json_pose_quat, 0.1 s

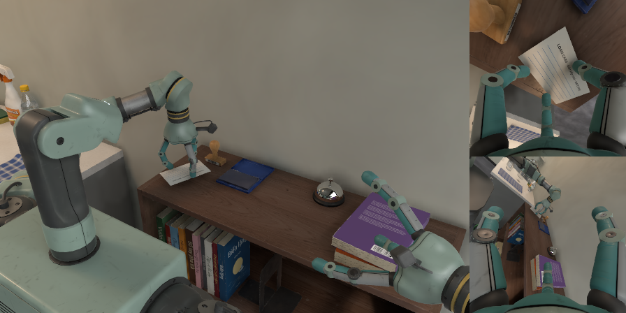R 288 -316 265, 35 93 -7, 90 -31 32, 142, tips 0 -82 147, 71 41 147, -71 41 147. L 578 281 32, 2 -1 -100, -41 -91 0, 72, tips 0 52 146, 33 -22 146, -33 -22 146. Camera -229 -449 689, 71 49 -51, 56 -83 -2
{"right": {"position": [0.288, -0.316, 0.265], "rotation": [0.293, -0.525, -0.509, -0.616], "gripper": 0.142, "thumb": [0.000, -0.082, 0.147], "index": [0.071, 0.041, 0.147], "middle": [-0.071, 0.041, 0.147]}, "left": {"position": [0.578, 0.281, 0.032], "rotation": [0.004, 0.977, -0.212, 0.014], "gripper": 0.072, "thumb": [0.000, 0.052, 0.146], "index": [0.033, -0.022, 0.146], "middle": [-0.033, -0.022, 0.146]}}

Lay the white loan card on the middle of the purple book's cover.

{"right": {"position": [0.286, -0.316, 0.265], "rotation": [0.292, -0.525, -0.510, -0.616]}, "left": {"position": [0.576, 0.242, 0.082], "rotation": [0.026, 0.984, -0.160, 0.075], "gripper": 0.057, "thumb": [0.000, 0.045, 0.146], "index": [0.030, -0.018, 0.145], "middle": [-0.030, -0.018, 0.145]}}
